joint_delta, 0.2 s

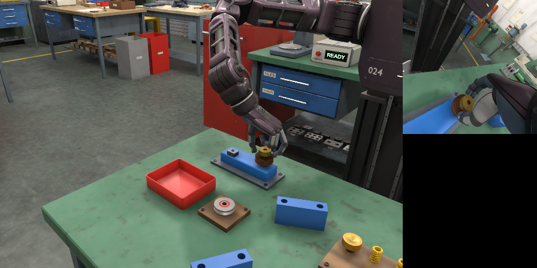R joints 105 41 -129 97 -38 58 82, 419 -121 899, 0 0 -100, -57 82 0, 36, tips 13 15 104, 20 64 105, 5 64 105, -8 34 55, -18 32 50. Torso joints 647. Base. Camera 967 306 1284, -57 -69 -45, -77 64 -1

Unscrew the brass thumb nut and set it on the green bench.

R504592511610384324806494t500505500i500496500m500495500r500500500l500500500 T501 B500500500
